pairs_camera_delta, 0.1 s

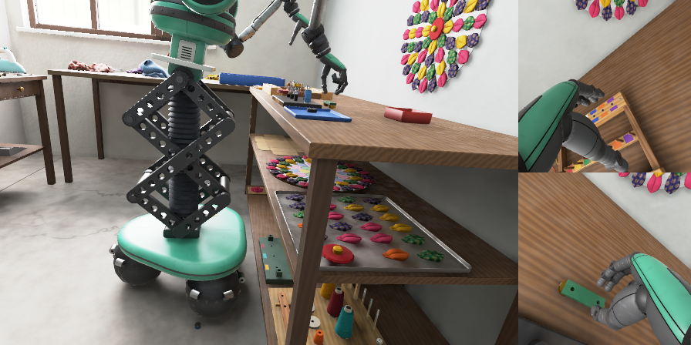R 278 -315 1184, -8 94 32, 99 6 8, 29, tips 15 24 125, 24 68 126, 7 68 126, -10 40 66, -21 39 60. L 209 -614 1469, -9 95 31, -99 -5 -12, 96, tips 15 12 123, 21 -106 124, 4 -106 125, -13 -107 122, -28 -104 102. Base. Camera 916, 9 -95 -31

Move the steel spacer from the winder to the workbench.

R: position x=-24 y=-38 z=-6 rotation rx=-0.3 ry=+3.1 rz=+1.1 grip=-3 thumb thumb_x=+1 thumb_y=+4 thumb_z=-1 index index_x=+0 index_y=-2 index_z=+0 middle middle_x=+0 middle_y=-3 middle_z=-1 ring ring_x=+0 ring_y=+0 ring_z=+0 little little_x=+0 little_y=+0 little_z=+0 | L: position x=+0 y=+0 z=+0 | base forward=+0 left=+0 turn_left=+0.0
